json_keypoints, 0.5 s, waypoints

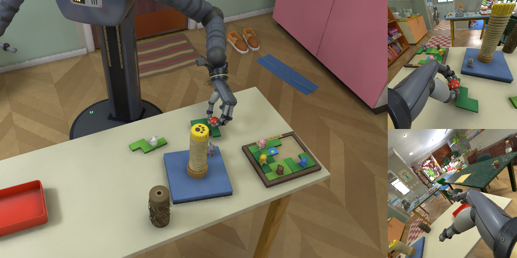R 565 -79 331, 31 90 -30, 95 -30 9, 96, tips 15 -12 123, 21 106 124, 4 106 125, -13 107 122, -28 104 102. L 387 538 61, 50 -24 -83, -54 -84 -8, 25, tips 15 -27 124, 24 -68 126, 6 -67 125, -10 -43 56, -22 -41 51. Base. Camera 1342 635 1022, -68 -12 -73, -21 98 4
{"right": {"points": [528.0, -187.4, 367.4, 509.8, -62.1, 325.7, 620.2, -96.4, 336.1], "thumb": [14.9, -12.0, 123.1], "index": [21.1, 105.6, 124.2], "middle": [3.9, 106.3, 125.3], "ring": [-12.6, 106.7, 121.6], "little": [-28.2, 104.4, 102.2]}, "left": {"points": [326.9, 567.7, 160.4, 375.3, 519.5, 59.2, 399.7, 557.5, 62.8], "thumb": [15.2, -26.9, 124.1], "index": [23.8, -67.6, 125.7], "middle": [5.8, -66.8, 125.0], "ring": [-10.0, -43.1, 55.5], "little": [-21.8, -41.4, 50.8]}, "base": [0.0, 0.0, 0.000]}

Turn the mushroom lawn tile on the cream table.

{"right": {"points": [528.0, -187.2, 367.3, 509.9, -61.9, 325.6, 620.2, -96.2, 335.9]}, "left": {"points": [335.9, 599.9, 158.3, 371.5, 542.3, 58.1, 395.6, 561.0, 60.6], "thumb": [16.1, -39.2, 121.2], "index": [23.0, -60.8, 123.3], "middle": [5.6, -61.4, 123.2], "ring": [-10.3, -42.6, 55.6], "little": [-21.2, -41.0, 51.6]}}
